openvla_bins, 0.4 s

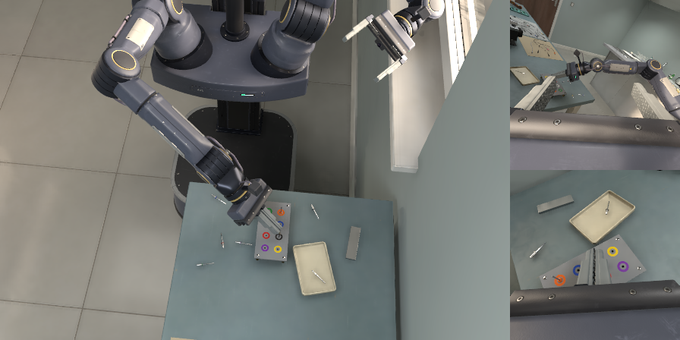R 50 142 1472, 65 68 35, -52 73 -45, 1. L 258 -268 1424, -74 60 -30, -62 -78 -2, 110. Camera 1396, 2 -51 -86

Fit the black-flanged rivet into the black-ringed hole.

128 130 132 128 128 128 8 128 128 128 128 128 128 255
